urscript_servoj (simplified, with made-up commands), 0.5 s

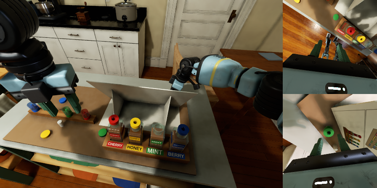R joints 106 23 -104 54 -74 63 -38, 656 -181 83, 10 23 -97, -91 42 1, 48. L joints 123 49 -77 125 110 -103 89, 362 196 321, 0 1 -100, 16 -99 -1, 49. Torso joints 455. Base. Head -1 45. Camera 166 -1 573, 71 -1 -71, -2 -100 0
right: servoj([1.8540, 0.4003, -1.8169, 0.9372, -1.2907, 1.1059, -0.6696])
right: rq_move(143)
left: servoj([2.1422, 0.8477, -1.3435, 2.1852, 1.9185, -1.8039, 1.5511])
left: rq_move(141)
set_torso([0.455])
set_base([0.000, 0.000, 0.0000])
set_head([-0.0165, 0.7860])

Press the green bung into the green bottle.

right: servoj([1.8284, 0.3833, -1.8151, 0.9037, -1.2953, 1.0865, -0.6854])
left: servoj([2.1414, 0.8477, -1.3439, 2.1843, 1.9180, -1.8035, 1.5501])
set_base([0.000, 0.000, 0.0001])
